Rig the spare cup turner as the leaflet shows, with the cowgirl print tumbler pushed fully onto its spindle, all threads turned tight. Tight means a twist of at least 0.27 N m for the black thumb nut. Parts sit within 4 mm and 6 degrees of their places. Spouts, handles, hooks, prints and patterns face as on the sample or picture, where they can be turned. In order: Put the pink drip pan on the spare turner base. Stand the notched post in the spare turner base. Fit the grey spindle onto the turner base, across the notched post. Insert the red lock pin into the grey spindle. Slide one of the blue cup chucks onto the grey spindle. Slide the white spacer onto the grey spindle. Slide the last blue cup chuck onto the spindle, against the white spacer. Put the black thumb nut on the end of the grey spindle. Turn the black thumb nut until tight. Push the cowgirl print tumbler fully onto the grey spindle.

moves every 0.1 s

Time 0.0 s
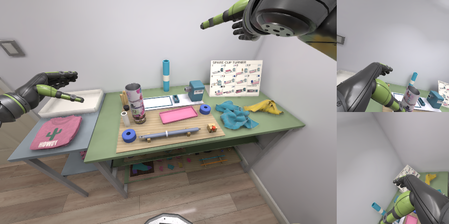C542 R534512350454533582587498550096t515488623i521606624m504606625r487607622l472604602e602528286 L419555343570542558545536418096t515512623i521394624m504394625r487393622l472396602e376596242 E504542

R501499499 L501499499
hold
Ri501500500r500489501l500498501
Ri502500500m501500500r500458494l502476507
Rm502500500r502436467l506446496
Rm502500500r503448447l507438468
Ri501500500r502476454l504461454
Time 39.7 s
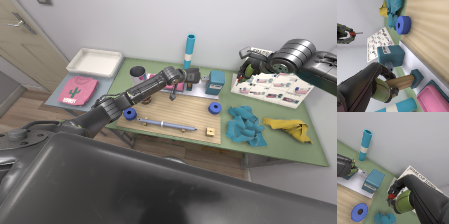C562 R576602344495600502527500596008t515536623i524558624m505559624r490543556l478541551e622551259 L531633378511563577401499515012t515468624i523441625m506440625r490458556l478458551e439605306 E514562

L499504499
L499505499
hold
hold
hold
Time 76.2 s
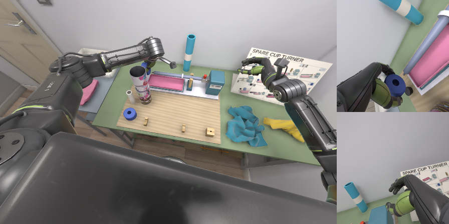C562 R584602363442555560562482576029t515525625i524568626m506569625r490541566l479539559e615592242 L467625387447585502481490402060t515490624i524416625m507415625r490458556l478459551e422573323 E514562

L500525512501500505500
L510516505
L510507501
hold
hold
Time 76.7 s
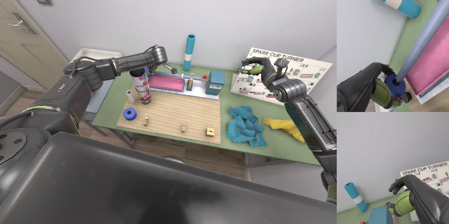C562 R584602363442555560562482576029t515525625i524568626m506569625r490541566l479539559e615592242 L468633391443582502481490402060t515491625i524416625m507415625r490458556l478459551e428576323 E514562

hold
L503499498500500501500
L507499497
L509498496501500502500
L508498496501500502500
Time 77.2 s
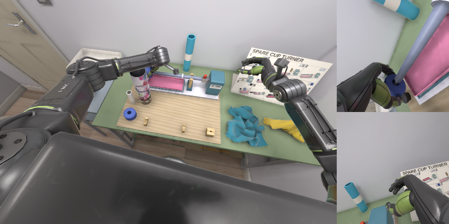C562 R584602363442555560562482576029t515525625i524568626m506569625r490541566l479539559e615592242 L471633390442581503482490402060t515491625i524416625m507415625r490458556l478459551e431577324 E514562

L507498497
L505498498
L505499498
L505499498
L505499498
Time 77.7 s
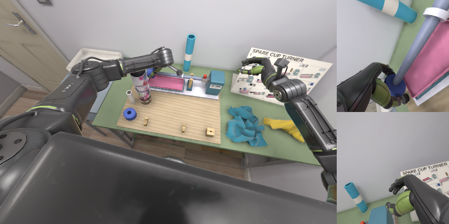C562 R584602363442555560562482576029t515525625i524568626m506569625r490541566l479539559e615592242 L474633389441581503482490402060t515491625i524416625m507415625r490458556l478459551e434577324 E514562

L505498498
hold
L501498499
hold
hold
L508499498e509497502
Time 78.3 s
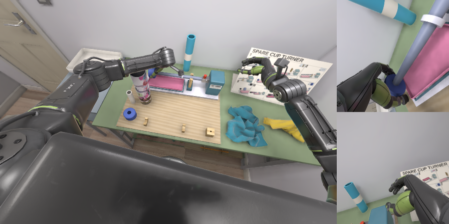C562 R584602363442555560562482576029t515525625i524568626m506569625r490541566l479539559e615592242 L476633389441581503482490402060t516491625i524416625m507415625r490458556l478459551e435577324 E514562

L517499496
L526498494
L531498493
L535498492
L535498492
